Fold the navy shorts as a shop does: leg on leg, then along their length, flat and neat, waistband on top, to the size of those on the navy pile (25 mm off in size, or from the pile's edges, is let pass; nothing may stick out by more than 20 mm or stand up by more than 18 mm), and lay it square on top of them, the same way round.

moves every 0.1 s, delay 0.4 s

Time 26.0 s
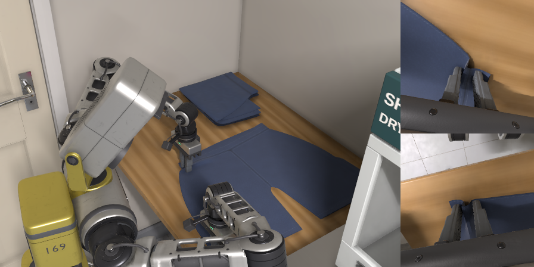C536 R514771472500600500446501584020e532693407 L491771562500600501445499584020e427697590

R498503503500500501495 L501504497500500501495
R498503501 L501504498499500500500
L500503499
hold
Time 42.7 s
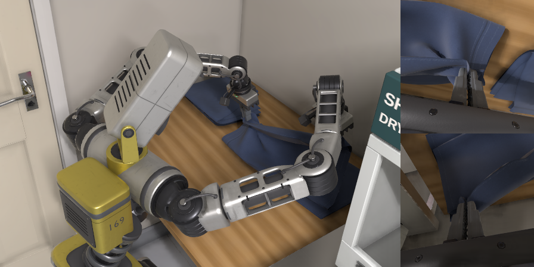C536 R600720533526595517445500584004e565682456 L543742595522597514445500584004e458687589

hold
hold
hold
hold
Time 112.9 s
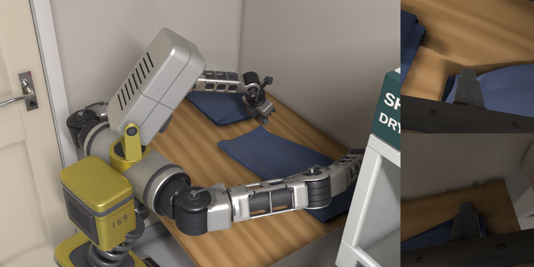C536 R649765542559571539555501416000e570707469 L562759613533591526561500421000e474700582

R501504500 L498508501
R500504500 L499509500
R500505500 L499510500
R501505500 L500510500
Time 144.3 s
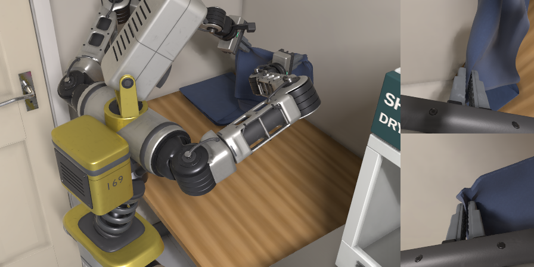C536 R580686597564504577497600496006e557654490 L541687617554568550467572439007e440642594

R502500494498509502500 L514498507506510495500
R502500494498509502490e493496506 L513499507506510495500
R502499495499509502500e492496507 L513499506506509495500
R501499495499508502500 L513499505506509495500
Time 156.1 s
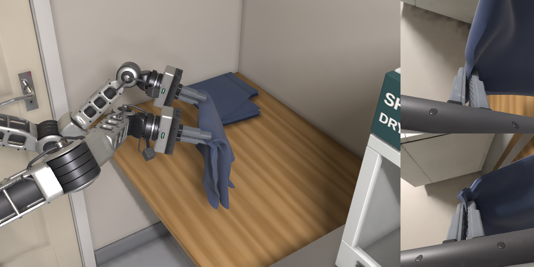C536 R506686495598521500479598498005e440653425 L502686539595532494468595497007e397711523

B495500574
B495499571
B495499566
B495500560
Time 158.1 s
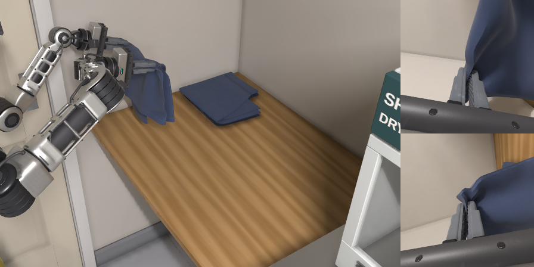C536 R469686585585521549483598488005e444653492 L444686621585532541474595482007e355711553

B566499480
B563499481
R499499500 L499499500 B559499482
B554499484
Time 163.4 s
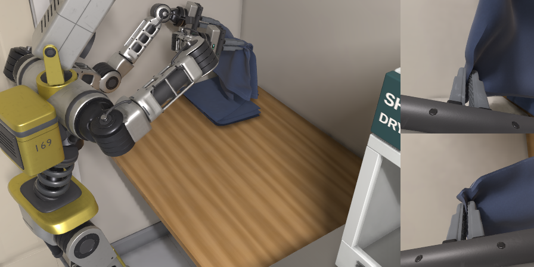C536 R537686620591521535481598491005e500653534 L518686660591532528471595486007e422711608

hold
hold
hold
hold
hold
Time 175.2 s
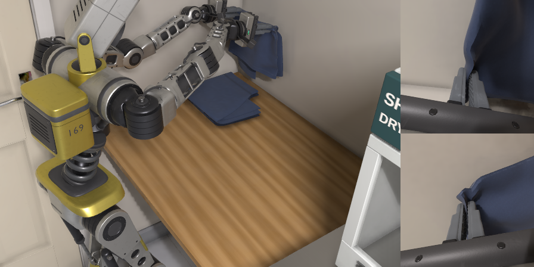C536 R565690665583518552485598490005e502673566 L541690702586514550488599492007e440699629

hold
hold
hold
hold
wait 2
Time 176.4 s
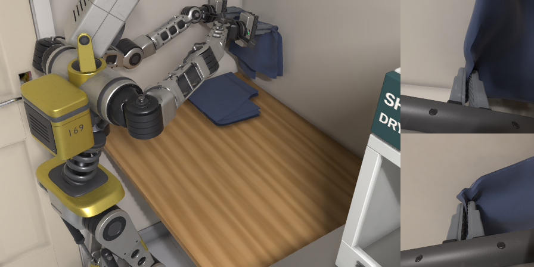C536 R565690665583518553485598490005e502673566 L541690702586514550488599492007e440699629

R503506501500498501500 L503506502
R502507501500498501500 L502506501
R502507501 L501507501
R500508501 L501508501
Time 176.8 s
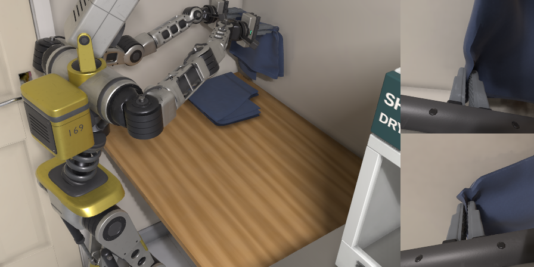C536 R566692666581519556484598489005e502674566 L542692702586515549487599492007e441696630

R499509501 L500508501
R500509500 L500509500
R500510500500499500500 L500511500
R500511500 L500511500
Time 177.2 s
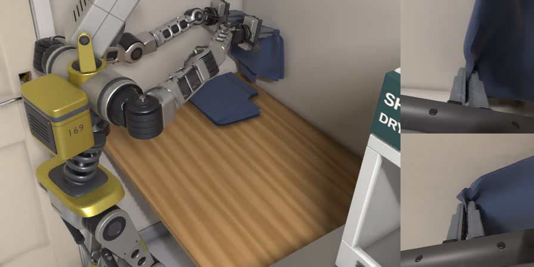C536 R567695666579520557483598489005e502677566 L543695703585517549486599491007e441694630

R500511499 L500511500
R499510500 L500510500
R500509499 L500509500
R500507500 L500507500
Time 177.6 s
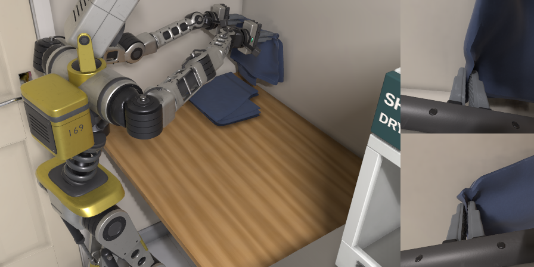C536 R567699667579520558483598489005e501680567 L543699703585517549486599491007e441694630

R501504499 L500503499
hold
L499500500
hold
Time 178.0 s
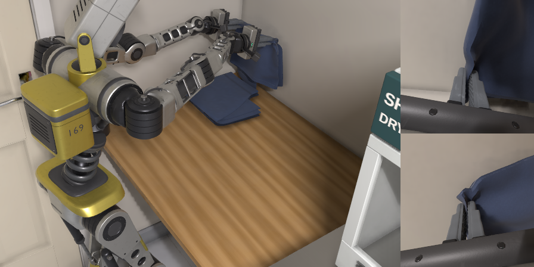C536 R567704667579520558483598489005e500682567 L543704703585517549486599491007e442694629

hold
L500499500
hold
hold
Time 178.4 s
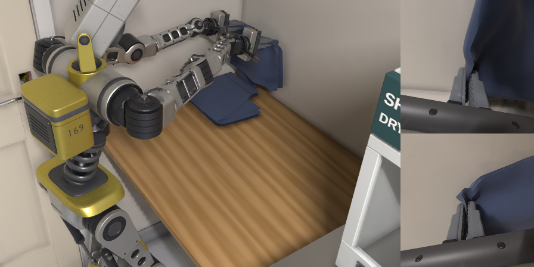C536 R567705666579520558483598489005e499683567 L544705703585517549486599491007e442695629

hold
hold
R500500500
hold
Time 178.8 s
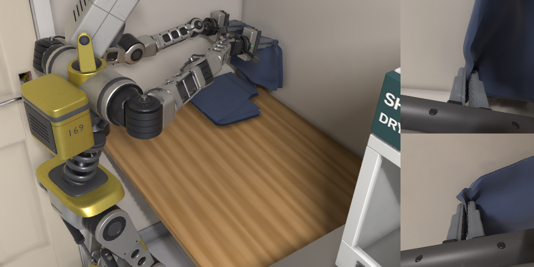C536 R567705666579520558483598489005e499683567 L543705703585517549486599491007e441695629

hold
hold
hold
hold
hold
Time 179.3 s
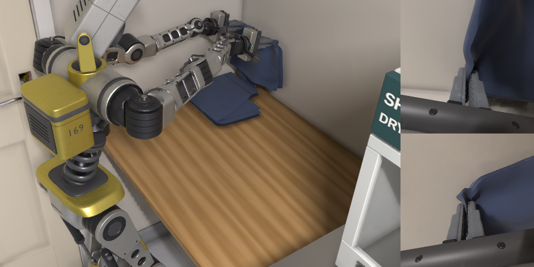C536 R567705666579520558483598489005e499684568 L543705703585517549486599491007e442695629

hold
R498500499500501500500 L498500499
R496501497500503500500 L495501497
R494502496499503500500 L493502496
R494503496499503500500 L493502496
R494503495500504500500 L493502495
R492504495500504500500 L492504495
R492504494499504500500 L491505495
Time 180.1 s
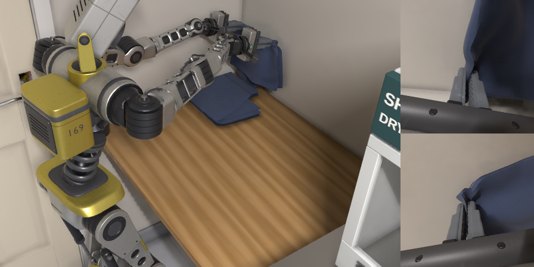C536 R566706666580520556483598489005e499683567 L543706703585517549486599491007e440698629

R492505494499504499500 L492505494501500499500e495518492
R492506494499504499500 L492506494
R492507494499504500500 L493507495
R492508495500503500500 L492507496500500499500
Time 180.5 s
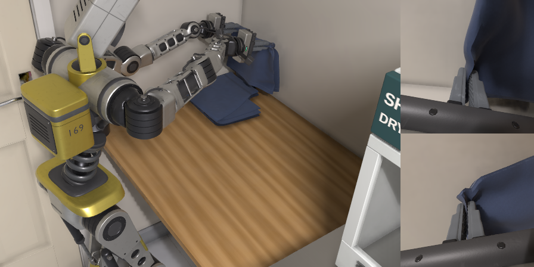C536 R563707664583521552482598489005e501682567 L539707701585517549486599491007e437707628

R493508495500503500500 L493508495
R494508495499503500500 L494508495501500499500
R494508496499503500500 L494507496
R495507497 L495507497
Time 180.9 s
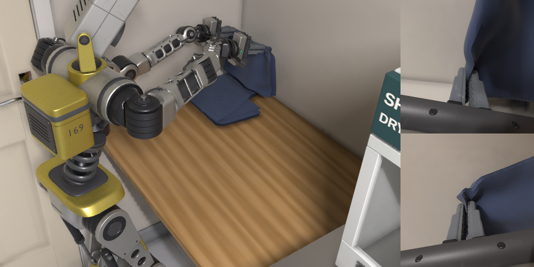C536 R560710661586521546482598489005e501681566 L536710698585516549487599492007e434714625

R496506497500502499500 L496505498
L498503498
hold
hold
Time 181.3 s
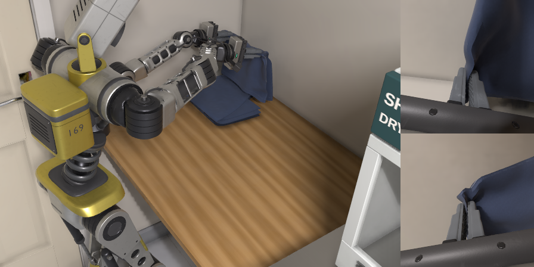C536 R557713659588521543482598489005e500683567 L533713697586515549487599492007e432719623

hold
hold
hold
hold
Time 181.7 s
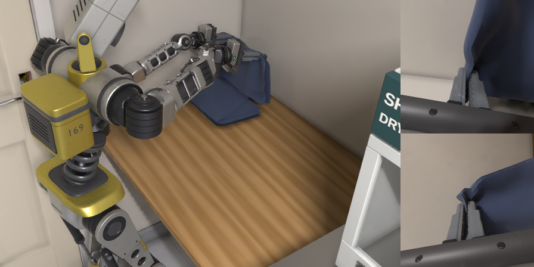C536 R556715659589521541483598489005e499684567 L532715696586515550487599492007e430721623

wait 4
R498501498 L497501499500499499500
R495503496499501500500 L495502497
R494504495499502500500 L494504495
R493505494500502500500 L493504495
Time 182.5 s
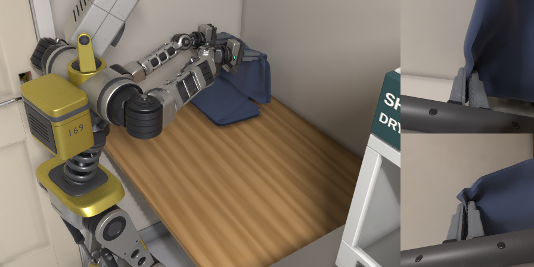C536 R556715659589521541482598489005e499684567 L532715696586515549487599492007e430721623

R492506494500502500500 L492506495501500499500
R492506494499502500500 L492506495
R490507494499502500500 L491508494
R491508493e504504498 L491508494
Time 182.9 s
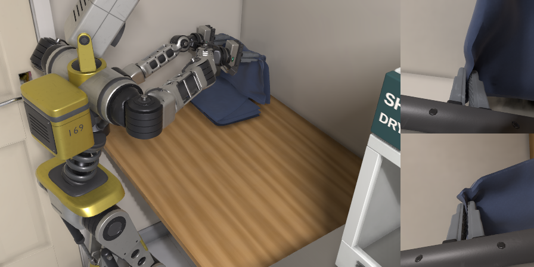C536 R555716657590521539482598488005e500684567 L530716695585514550488599492007e429723621

R490510493e505505498 L490510493
R490511493500501501500e504504496 L490511493
R489512493499501501500e502504498 L490512493499500500500
R489513493499501501500 L490512493499500501500
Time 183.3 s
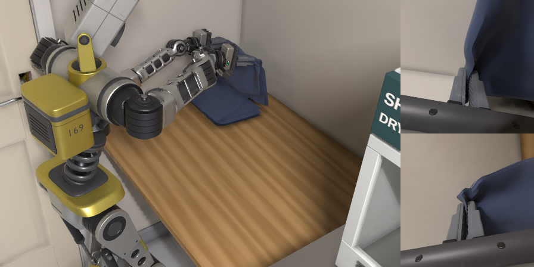C536 R551719655591521537482598488005e501684566 L526719692585513550489599493007e426728619

R490513493499501501500 L489513493
R490512493499500501500 L489513493
R489512492499500501500 L489512493500500500500
R489513492 L490512493500500501500
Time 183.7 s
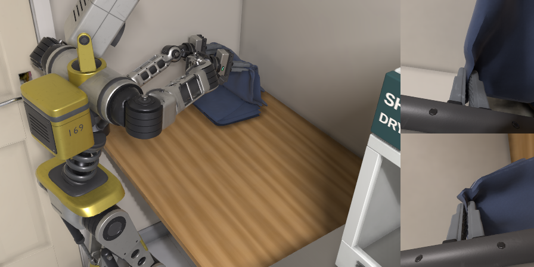C536 R546724651591522535481597488005e503686565 L522724689585514550489599492007e421733616

R490512493499500501500 L490512493499500501500
R490512494 L490512494
R490511494500500501500 L490511494500500501500
R490511494500500501500 L491511494500500501500
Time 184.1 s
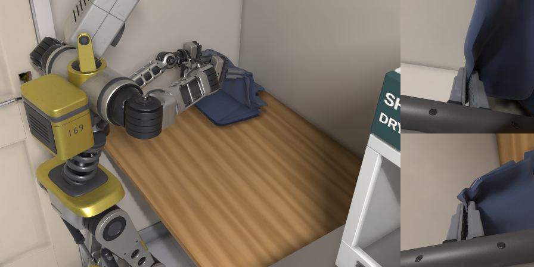C536 R541730648591524535480597487005e504687564 L517730686585515550488599492007e416737613

R492510494499500501500 L492510494499500501500
R492510495 L493510494
R492509495500500501500 L493509495499500501500
R493508495 L493509496
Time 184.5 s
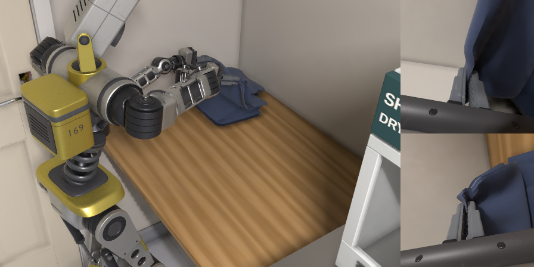C536 R537735646590525535479597486005e504690564 L513734684585517550486599491007e412741610

R495507496 L494507497500500501500
R495506497499500501500 L495506497
R496504498 L497503498
hold
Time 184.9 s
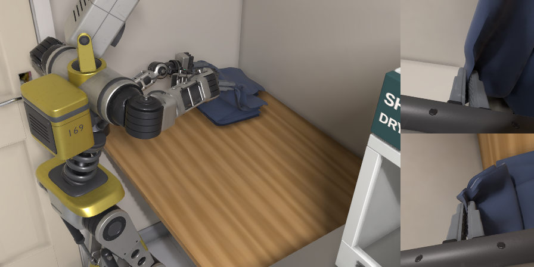C536 R533739643590526535477596485005e504692563 L509740681585519550484598489007e408743607

L500500500499500500500
hold
L500499500500500500500
L500500499
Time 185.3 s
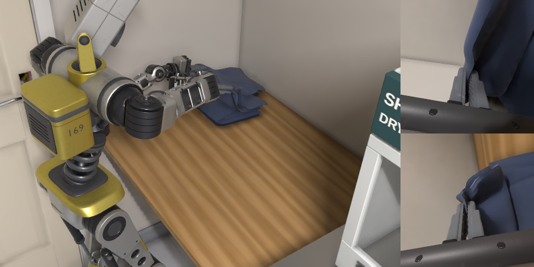C536 R531742642590528534476596484005e504693563 L507742679585520550483598489007e406744606

R498502499 L498502499
R496505498 L495504498500500501500
R493507497e497501501 L493506497
R492507496500501501500e496501502 L493507496e495504493
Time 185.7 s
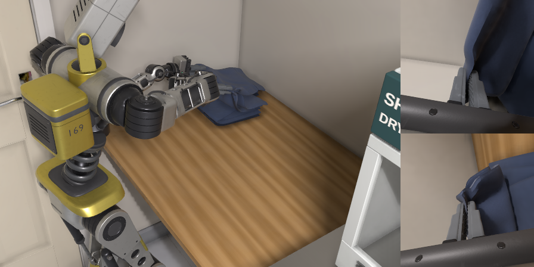C536 R531742642590528534476596484005e504693563 L507742679585521549483598488007e406744606

R492508496 L493508495500500501500
R492509495499500501500 L492509495
R492509495 L491509495499500501500
R492509495499500501500 L490509495499500501500
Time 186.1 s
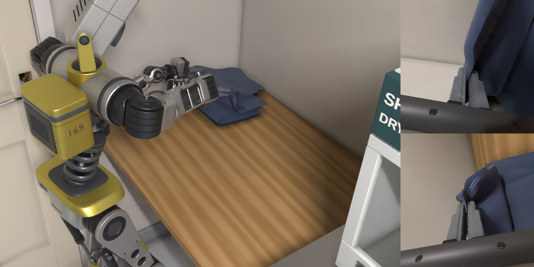C536 R529744640590528534476596484005e503694563 L505744678584521549482598488007e404745606

R490510495 L490510495499500501500
R490510495 L491510495499500501500
R491510495499500501500e498509498 L492509495499500501500
R492509495e499510497 L491509495499500502500
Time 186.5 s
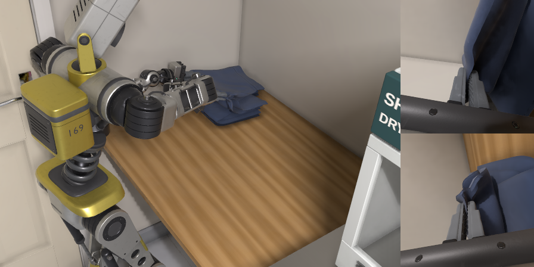C536 R526748638590529534475595484005e502696563 L501748676584523549480597487007e401746603

R492509495500500501500e499509497 L491509495
R493508495500500501500 L492508496499500501500
R493508495499500501500 L494508496499500501500
R494507496499500501500 L494507496499499501500
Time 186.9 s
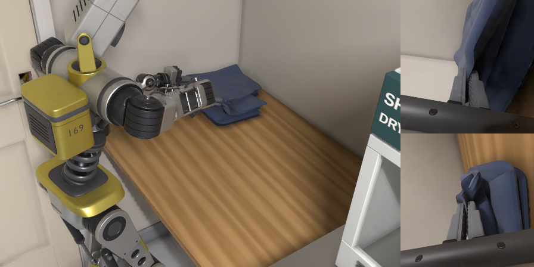C536 R521753636589531533474595483005e501699563 L497752674584526548479597486007e397748601

R494506497 L494507496
R495505498500500501500 L496505497500500501500
R497503499 L498503499
hold
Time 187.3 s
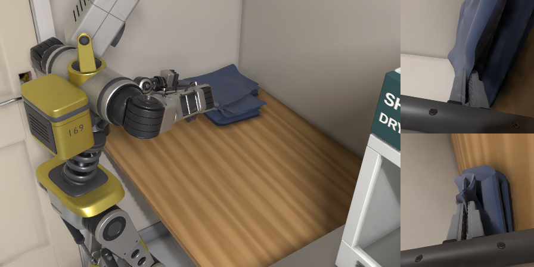C536 R518756634589532533473594482005e500702562 L494756672583528548477596485007e394748599

hold
hold
hold
hold
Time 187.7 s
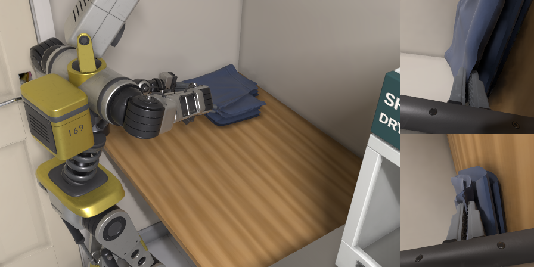C536 R517758633589533533472594482005e500703562 L492758671583529548476596485007e392749597

hold
L499501500
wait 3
R500500500499500500513 L500498500499500500511
R500499500499500500523 L500497500499500500521
R500497500 L500496500
R500497500 L500497500
R500498500
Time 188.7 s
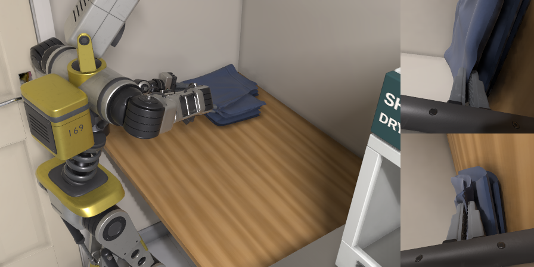C536 R517758633589533533472594482005e500703562 L492758671583529548476596485007e392749597

hold
R497499498 L497499498
R494499495 L494498496
R491498494 L491498494
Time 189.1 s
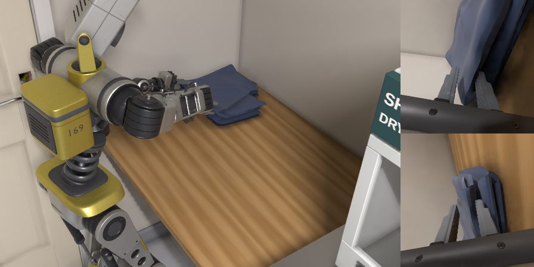C536 R517757633589533533472594481028e500702562 L492757671583529548476596484028e392749597

R489498493 L489498493
R488497492 L487498492
R488497491 L487496492
R489496491 L488496491
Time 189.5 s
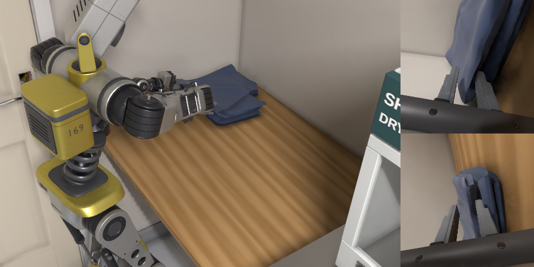C536 R516757633589533532472594481028e500702562 L491756670583529548476596484028e391749597

R490495492 L490495491
R492494493 L493494493
R495494494 L496494494
R498496497 L498496497
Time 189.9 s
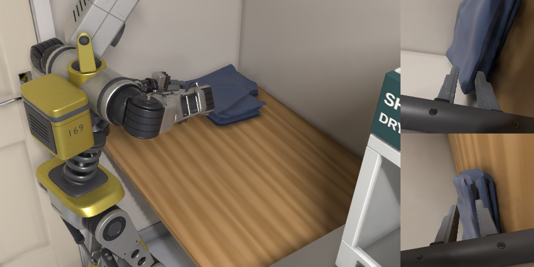C536 R510755629589533533472594481028e501702561 L485755666583529548476596484028e386750593

hold
hold
hold
hold
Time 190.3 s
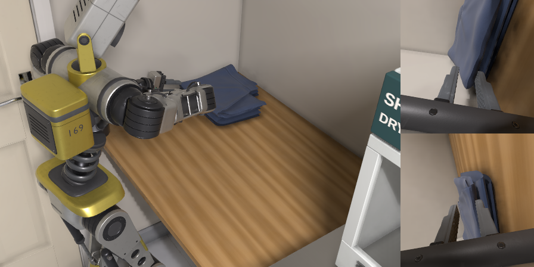C536 R506753626589533533472594481028e502701561 L482753663583529548476596484028e383750590

R499500500
R499501500
hold
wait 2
R501494500500498502500 L500498499
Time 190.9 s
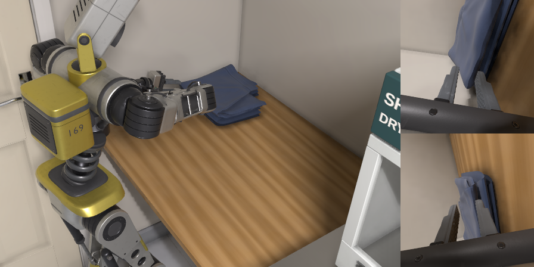C536 R506752625589533532472594481028e502701561 L482752663583529548476596484028e383750590

R502488499499497504500 L500496499
R504484498499497505500e516483496 L500494499501500499500
R505483498499496505500 L501493499
R506481499498496506500 L501492498
R506480499498496507500 L501491498500501499500
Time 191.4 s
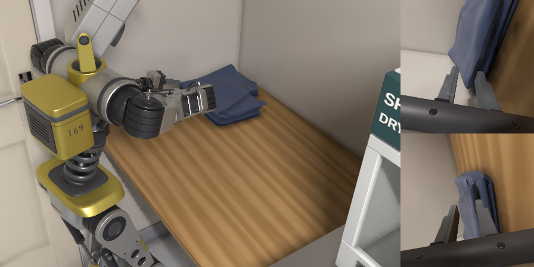C536 R506752625588534534471594481028e503701561 L482752663583529548476596484028e383750590

R507479499498495507500 L501491499
R508478499498495507500 L500491499501501499500
R509477500497497507500 L500490498501500498500
R509477501496499507500 L501490498501500498500
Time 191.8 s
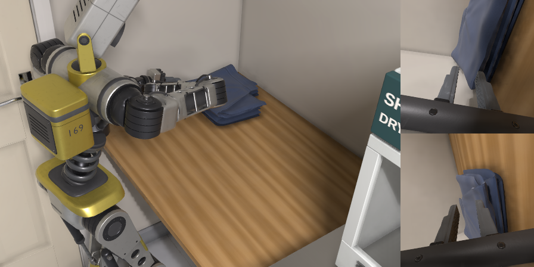C536 R508745625583541537466591478028e511693558 L482749662583528548477596485028e384750589

R510477502496500506500 L501490499e504500498
R511478503496500506500 L501490499501501499500e503500499
R512478504496501506500 L501490498
R512479504496501506500 L501491498501501499500
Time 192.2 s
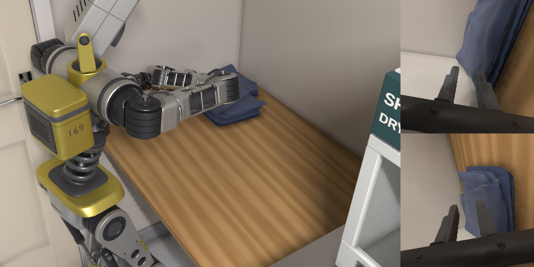C536 R512734624575552541456585471028e519686552 L482745661584526547479597486028e383750590

R512480505496500506500e504485496 L501491498e500500501
R513482505496500506500 L501491498500500499500
R512483505496500505500 L501492499500500499500
R511485505497500505500 L500493499501501499500
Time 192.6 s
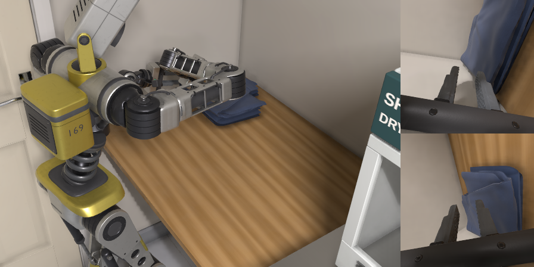C536 R516726625570561538449579467028e523679549 L482741661585524547480597487028e385750590

R509488505497500504500 L500493499
R508490504498500503500 L501495499500500499500
R505494503 L501497500
R502498501 L500499500
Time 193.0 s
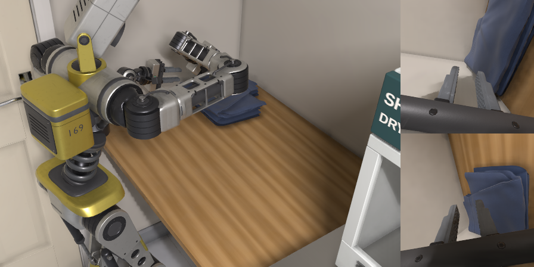C536 R521717627564569534442572462028e524674548 L483737660586522547481597488028e385750590

hold
hold
B500500499
B500500489
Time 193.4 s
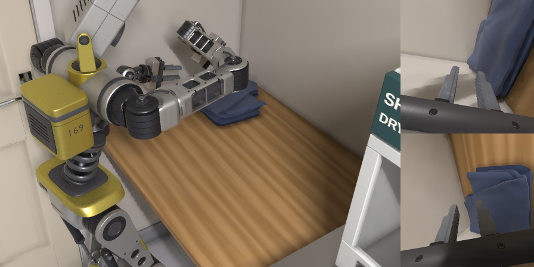C536 R525712629560574531438567459028e524672548 L483734660586521546482598488028e385750591

B500500472
R501500499 L501500499 B500500458
B500500455
B500500465
